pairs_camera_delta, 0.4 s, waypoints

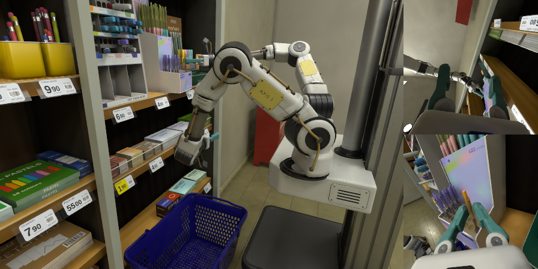R -65 -325 1079, -93 12 -34, -36 -29 89, 8. L 15 1 943, 32 -31 90, -95 -11 30, 72. Camera 942, 0 -95 -32

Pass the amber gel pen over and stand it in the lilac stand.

R: position x=+0 y=+11 z=+4 rotation rx=+0.1 ry=-0.2 rz=+0.4 grip=-8 | L: position x=+0 y=+0 z=+0 rotation rx=-0.3 ry=-0.5 rz=-0.3
